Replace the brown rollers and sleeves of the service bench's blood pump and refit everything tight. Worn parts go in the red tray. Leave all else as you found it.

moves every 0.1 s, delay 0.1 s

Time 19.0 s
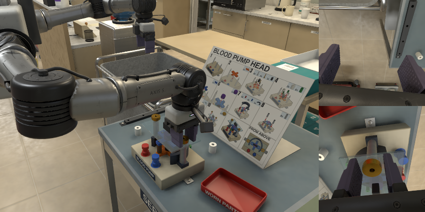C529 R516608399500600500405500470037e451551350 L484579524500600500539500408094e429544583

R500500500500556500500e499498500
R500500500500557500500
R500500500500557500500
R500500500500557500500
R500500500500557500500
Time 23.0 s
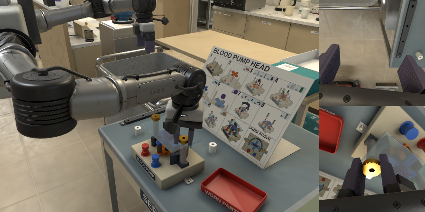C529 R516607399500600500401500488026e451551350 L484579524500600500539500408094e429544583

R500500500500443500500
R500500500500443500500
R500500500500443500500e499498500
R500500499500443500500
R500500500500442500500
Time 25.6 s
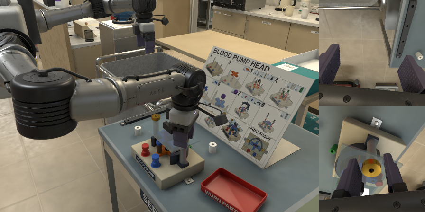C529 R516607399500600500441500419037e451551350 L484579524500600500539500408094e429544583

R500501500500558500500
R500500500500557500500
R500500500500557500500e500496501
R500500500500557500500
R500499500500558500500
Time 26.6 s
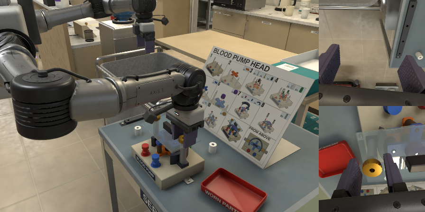C529 R516608399500600500469500595037e451551350 L484579524500600500539500408094e429544583

R500500500500557500500
R500499500500557500500
R500501500500557500500
R500500500500557500500
R500500500501557500500e499498500
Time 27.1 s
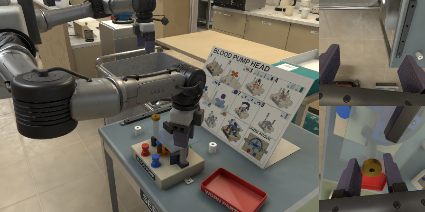C529 R516607399500600499558501581037e452551350 L484579524500600500539500408094e429544583

R500500500501558500500
R500500500500557500500
R500500500499557500500
R500500500500557500463
R500500500500557500500e499497500
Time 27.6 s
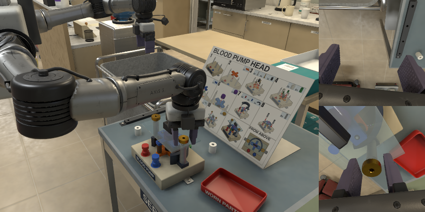C529 R516607399500600500600500490037e452551350 L484579524500600500539500408094e429544583

R500500500500554500500
R500499500500534500500
R500500500500509500500
R500500500500479500500
R500499500500456500500
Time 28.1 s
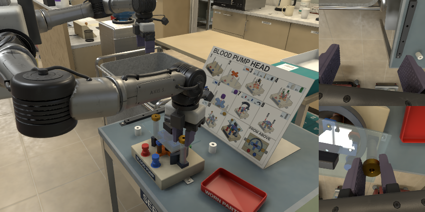C529 R516607399500600500589500453025e451551350 L484579524500600500539500408094e429544583

R500499500500444500500
R500499500500442500500
R500499500500443500500e499497500
R500499500500443500500
R500500500500443500500
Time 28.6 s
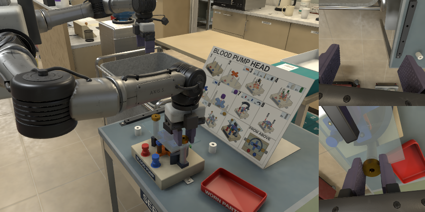C529 R516607399500600500585500552025e452550350 L484579524500600500539500408094e429544583

R500500500500443500500
R500500500500443500500
R500500500500443500500
R500500500500442500500e500496501
R500500500500442500500
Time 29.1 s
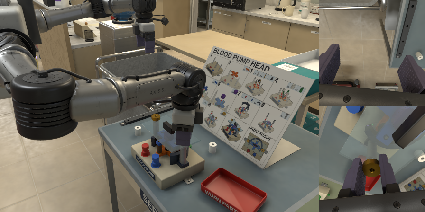C529 R516607399500600500498500600025e451551350 L484579524500600500539500408094e429544583

R500500500500443500500
R500500500500443500500
R500500500500443500500
R500500500500443500500
R500500500500443500500
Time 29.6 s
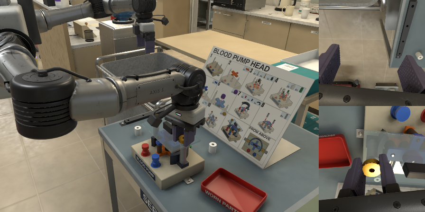C529 R516607399500600500408500539025e451551350 L484579524500600500539500408094e429544583

R500500500500443500500e499498500
R500500500500443500500
R500500500500442500500
R500500500500442500500
R500500500500443500500
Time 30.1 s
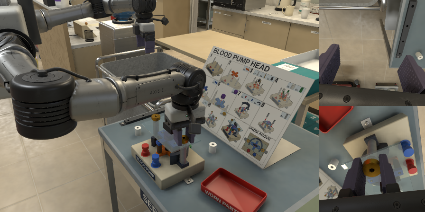C529 R516607399500600500414500448025e451551350 L484579524500600500539500408094e429544583

R500500500500443500500e500496501
R500500500500443500500
R500500500500443500500
R500500500500443500500
R500500500500442500500
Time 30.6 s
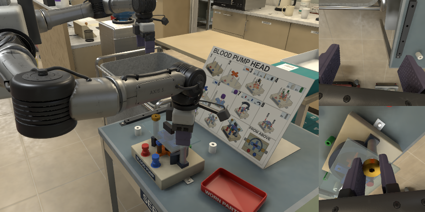C529 R516607399500600500501500400025e451551350 L484579524500600500539500408094e429544583

R500500500500446500500
R500500500500466500500
R500500500500487500500
hold
hold
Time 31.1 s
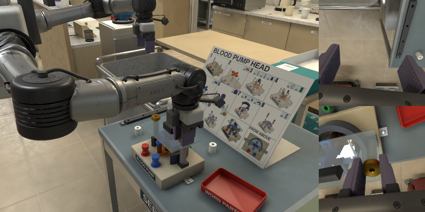C529 R516607399500600500551500414025e451551350 L484579524500600500539500408094e429544583

R500500500500500500512
hold
hold
hold
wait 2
R500500500500504500500
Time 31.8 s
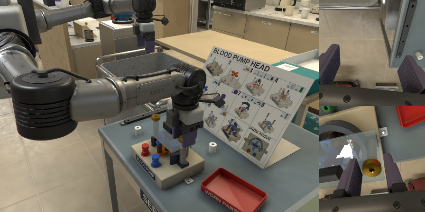C529 R516607399500600500550500414037e451551350 L484579524500600500539500408094e429544583

R500500500500522500500
R500500500500542500500e499498500
R500500500500552500500
R500500500500555500500
R500500500499555500500
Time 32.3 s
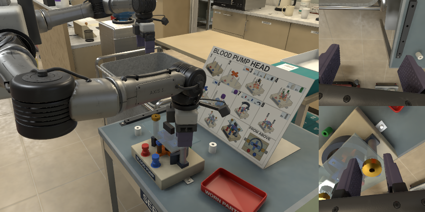C529 R516607399500600500482500402037e451551350 L484579524500600500539500408094e429544583

R500500500500555500500e499497500
R500500500500554500500
R500500500500554500500
R500501500500554500500
R500500500500555500500
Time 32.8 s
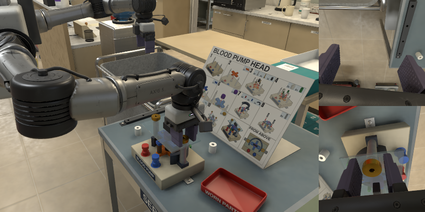C529 R516607399500600500408500461037e451551350 L484579524500600500539500408094e429544583

R500500500500555500500
R500500500500554500500e499498500
R500500500500554500500
R500499500500555500500
R500500500500555500500
